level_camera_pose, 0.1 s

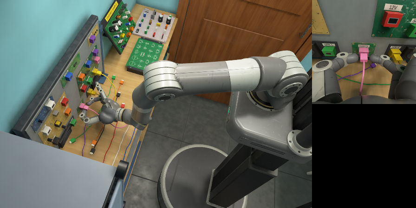R -212 1033 651, -91 28 31, 32 -3 95, 27, tips 0 -26 158, 30 125 157, 0 24 160, -30 125 157. Base. Camera 1946, 10 83 56, 99 -11 0
R447758413409528531532497595027t500500500i500500500m500500500r500500500 B500500500

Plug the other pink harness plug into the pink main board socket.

R450757411409528531532497595026t500501500m500499500
